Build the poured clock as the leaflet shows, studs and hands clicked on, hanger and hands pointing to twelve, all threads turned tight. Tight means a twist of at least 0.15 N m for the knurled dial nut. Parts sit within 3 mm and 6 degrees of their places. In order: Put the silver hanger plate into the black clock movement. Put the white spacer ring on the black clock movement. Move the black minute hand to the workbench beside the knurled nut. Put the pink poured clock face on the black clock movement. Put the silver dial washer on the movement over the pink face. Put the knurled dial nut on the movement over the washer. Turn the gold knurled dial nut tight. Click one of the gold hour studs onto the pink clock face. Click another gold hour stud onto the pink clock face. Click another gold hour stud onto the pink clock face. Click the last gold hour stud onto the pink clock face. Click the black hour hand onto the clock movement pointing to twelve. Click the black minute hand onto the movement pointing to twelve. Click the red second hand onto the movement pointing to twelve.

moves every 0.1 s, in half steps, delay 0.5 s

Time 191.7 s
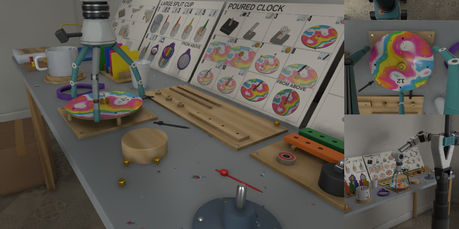C523 R461562417500600500496500600175t500395695i590552695m409552695e503450349

hold
Rt500506504i495497504m504498503
hold
Rt500507504i495497504m504498503
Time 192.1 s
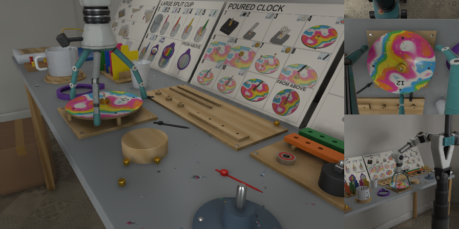C523 R461563417500600500496500600175t500391692i595555692m406555692e503451350

Rt500502501i496498503m504497503
Rt500504501i497498501m501499501
Rt500508503i492495503m506496503
Rt500510504i489494504m509495503
Rt500514504i485491505m513492504
Rt500514504i485491505m513492504
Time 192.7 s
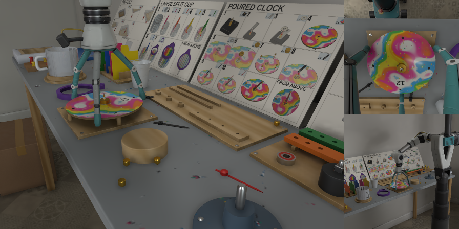C523 R461563417500600500496500600175t500397696i589552696m410552695e503451350

Rm511493504
Rt500518506i479487507m518489506
Rt500521506i476485507m521487506
Rt500522506i475485507m522486506
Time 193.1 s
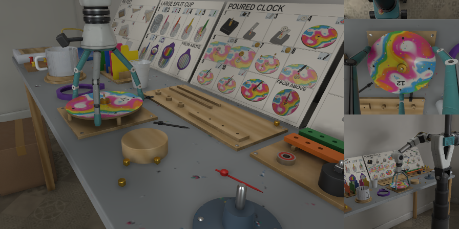C523 R461563417500600500496500600175t500399696i586550697m414550697e503451350

hold
R498500500500498500500i475485507
R498500500500494500500t500515505i483489506m514490505
Rt500511504i489492504m508493504
R498500500500494498500t500517506i481487506m517488506
Rt500521506i476484507m522486507
Rm523486507
R498500500502498500500t500521506
Rm523485507
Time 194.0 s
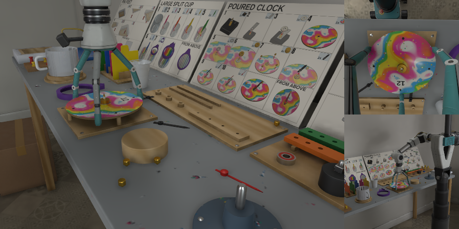C523 R461563417499600500494500600175t500399696i586550697m414550696e502451350

hold
hold
Rt500510503i488492504m511492504
Rt500501500i500500501m500500501
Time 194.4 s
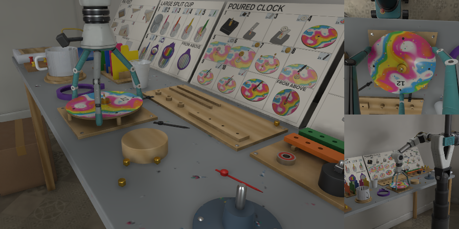C523 R461563417500600499493501600175t500400696i585550697m414550696e502451350

Rt500499499i501500499m499501499
Rt500499499i501500499m499501499
Rt500499499i501501498m499501498
Rt500498499i502501499m498501498
Rt500492494i508504494m493504494
Rt500492495i508504494m492504495
Rt500494497i507503496
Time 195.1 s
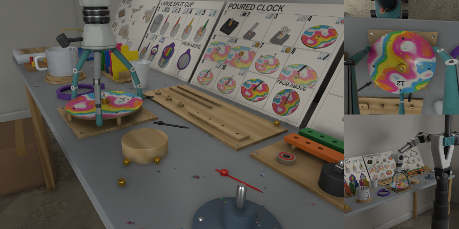C523 R461563417500600500492500600175t500397695i587551696m412551695e503451350

Ri503502498m497502499
Ri502501499m498501499
hold
R498496500
R498492500
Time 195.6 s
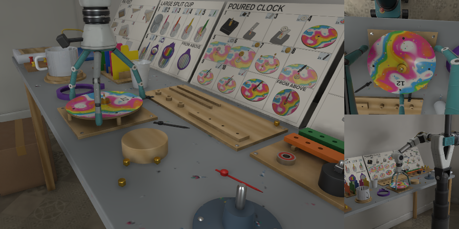C523 R461563417500600500492500600175t500389689i595555690m405555690e503451350

R498480500
R496462501e504474497
R496444501e505462493
R496430501
R498434500
hold
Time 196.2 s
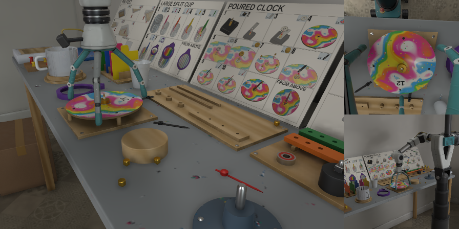C523 R461563417500600500492500600175t500388689i598556689m402557689e503450350

R498478500
hold
hold
hold
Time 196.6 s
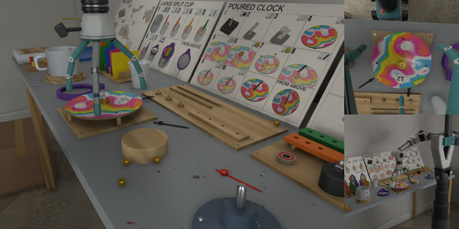C523 R461555417500600501492499600175t500388689i598556689m402557689e503444349

hold
Ri499500501m501499501
Rt500504503i496498504m504498504
Rt500510507i491495507m509495507
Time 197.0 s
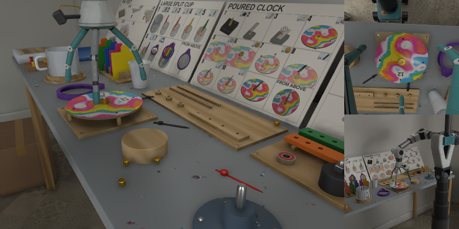C523 R461551417500600500492500600175t500388689i598556689m402557689e504442348

Rt500514509i488493509m512493509
Rt500511507i490494507m510494507
Rt500506503
hold
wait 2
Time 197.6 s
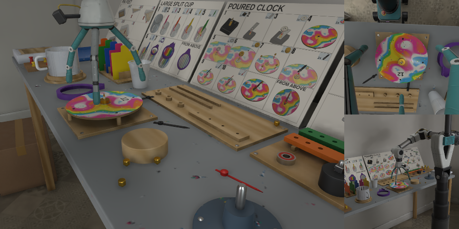C523 R461551417500600500492500600175t500395695i591553694m409553694e504442348

R498492500t500505500i495497500m505497500
R498484500t500511500i490494500m510494500
R498476500t500512500i491494500m510494500
R498472500t500511500i491495500m509494500
R498468500t500511500i491495500m509494500
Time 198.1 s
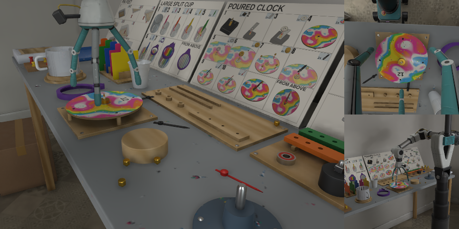C523 R461551417500600500492500600175t500404700i583548700m417548700e504442348

R498466500t500511500i491495500m509495500
R496472501t500511500i491495500m510495500
R496486501t500511500i491495500m510495500
R496508501498500500500t500511500i491495500m510495500
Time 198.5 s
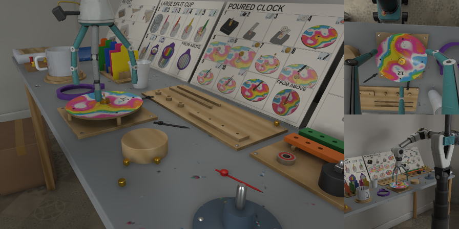C523 R461548417500600500492500600151t500419700i571541700m429541700e504441348

R496526501t500511500i491495500m510494500
R496538501t500511500i491495500m510494500
R496542501t500511500i491494500m510494500
R496542501t500512500i490494500m510494500
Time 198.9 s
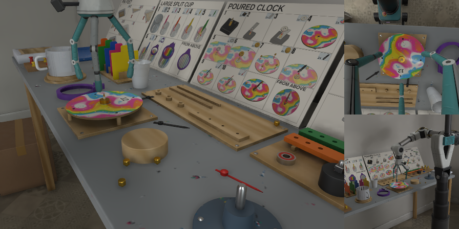C523 R461544417500600500492500600121t500434700i559534700m442533700e504439347

R498542500t500512490i490494499m510494492
R498538500t500512479i490494490m510494482
R498534500t500512471i489494479m510494472
R498530500t500511480i490494471m509495478
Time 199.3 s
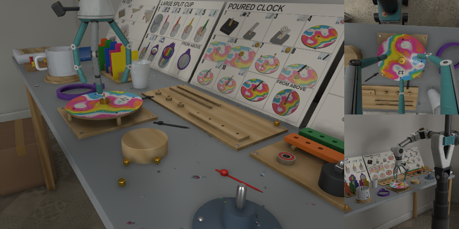C523 R461549417500600499492501600092t500449700i547527700m455526700e504442348

R496528501t500510491i491495480m509495488
R498524500t500502498i492496490m503498496
R498522500t500504499i498499498m502499499
R498518498i497498500m502499500
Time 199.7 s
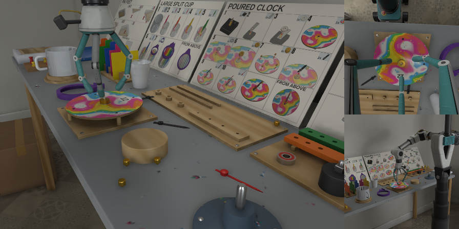C523 R461555417500600499492501600060t500465682i534519693m469518685e503445349

R496514499t500503499i497498499m504498499
R496510501t500501500i498499500m502499500
hold
Rt500500501
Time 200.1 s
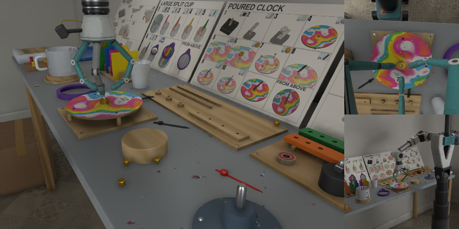C523 R461559417500600500492500600037t500475668i521512668m478512667e503448350

R498498500
hold
hold
hold
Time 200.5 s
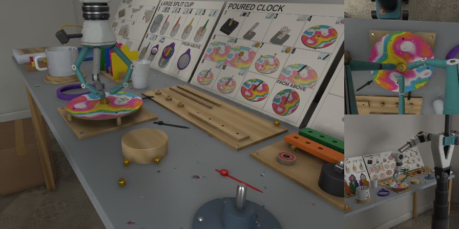C523 R460561417500600499492500600031t500479667i519511667m481511667e502450350

R498504500
R498512500
R498516502
R498518502
R498514502
R496512501
R496508501
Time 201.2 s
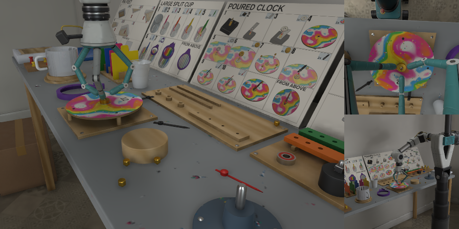C523 R461562417500600500492500600031t500478668i519511668m481511667e502450350

hold
hold
hold
hold
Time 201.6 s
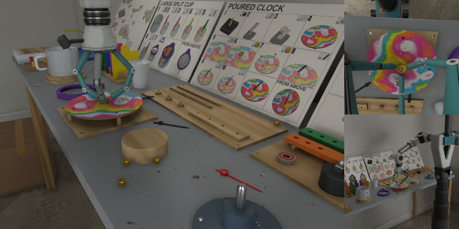C523 R461565417500600499492501600031t500478668i519511668m481511667e502452350

Rt500505500i495497500m504497500
Ri491495500
Rt500505500i496497500m504497500
Rt500500499i500500499m504498500
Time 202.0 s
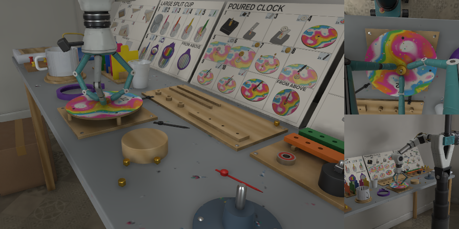C523 R461566417500600500492500600031t500478668i519511668m481511667e502452350

Ri501500499m504498500
Rt500505497i494496497m504498497
Rt500512494i486492493m510494493
R498498498t500515492i484491491m513492491
Rt500513493
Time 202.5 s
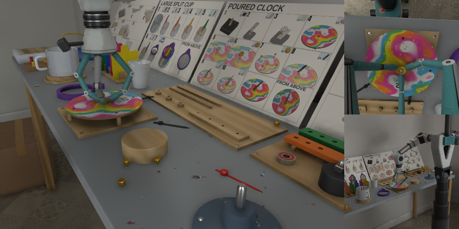C523 R461566417500600500492500600022t500482668i514509668m486508668e502452350

hold
R498498500500512498500
R498498500500534498500i484490491
R498498500500554498500e498496502
R498498500500568500500
R498498500500572500500t500513493m514491491
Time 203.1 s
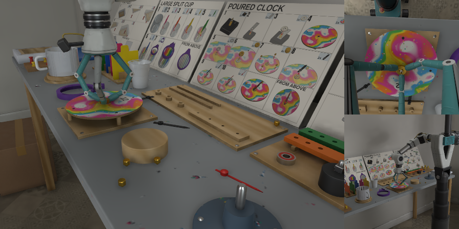C523 R461566417500600500492500600019t500484667i514508667m487508667e502452350

R498498500500574500500i483491490m514490490
R498498500500576500500t500514493i482491490
R498498500500576498500
R496498501500576498500t500514492m515489489e498498502
